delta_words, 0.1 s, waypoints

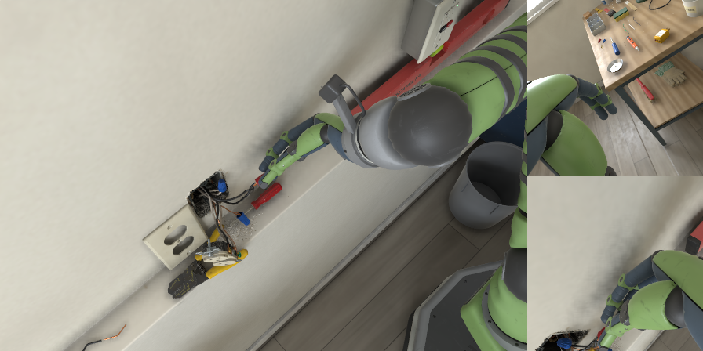R -27 566 285, -75 62 -24, 14 50 86, 10, tips 15 29 146, 24 55 144, 6 53 144. L 221 562 -234, 0 100 0, 75 0 66, 118, tips 15 27 141, 23 -110 144, 6 -110 144. Camera 688, -6 89 45, 100 6 0

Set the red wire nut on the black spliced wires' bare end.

R left 1 down 2 near 2 tipaway 14 ccw 7 tipleft 8 open 6t500496500i500503500m500504500 L left 1 tipaway 0
